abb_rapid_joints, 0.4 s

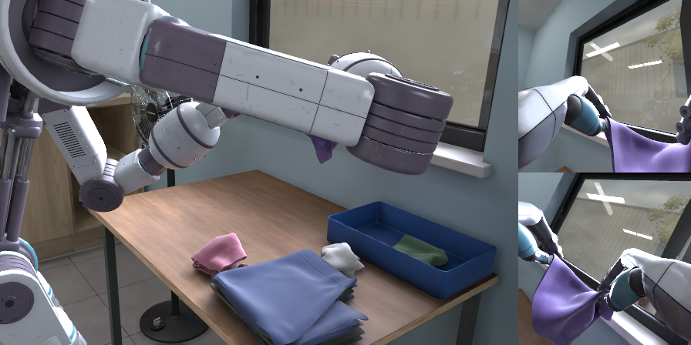R joints 82 54 -77 115 14 -27 72, 751 -56 396, 51 44 -74, 66 35 66, 3, tips 19 43 154, 30 65 155, 6 68 156. L joints 33 12 -34 124 126 73 -97, 705 98 409, 90 2 -44, -33 -63 -71, 0, tips 21 -47 154, 30 -67 156, 6 -65 155. Torso joints 537. Base. Camera -205 -988 619, 56 77 -31, 81 -59 2
T_ROB_R: MoveAbsJ [82.4,53.7,-77.2,115.0,13.8,-27.3,71.6], vmax, fine, tool0;
T_ROB_R: g_MoveTo 3.3;
T_ROB_R: Set_thumb [18.7,42.7,154.3];
T_ROB_R: Set_index [29.9,64.9,155.3];
T_ROB_R: Set_middle [5.9,68.0,156.1];
T_ROB_L: MoveAbsJ [33.0,12.3,-33.9,123.8,126.0,73.4,-97.1], vmax, fine, tool0;
T_ROB_L: g_MoveTo 0.0;
T_ROB_L: Set_thumb [20.7,-47.1,154.3];
T_ROB_L: Set_index [30.0,-66.8,155.9];
T_ROB_L: Set_middle [5.7,-64.9,154.8];
Set_torso [536.9];
Set_base [0.0,0.0,0.0];

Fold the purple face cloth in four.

T_ROB_R: MoveAbsJ [77.9,54.9,-75.7,112.5,10.0,-18.7,72.1], vmax, fine, tool0;
T_ROB_R: g_MoveTo 0.0;
T_ROB_R: Set_thumb [22.1,54.6,151.4];
T_ROB_R: Set_index [29.8,57.5,152.7];
T_ROB_R: Set_middle [5.7,62.7,153.8];
T_ROB_L: MoveAbsJ [42.0,11.9,-39.4,123.0,129.7,87.4,-113.9], vmax, fine, tool0;
T_ROB_L: Set_thumb [22.2,-63.6,148.6];
T_ROB_L: Set_index [29.2,-54.9,151.6];
T_ROB_L: Set_middle [5.6,-60.5,152.5];
Set_base [-0.1,-0.1,0.0];
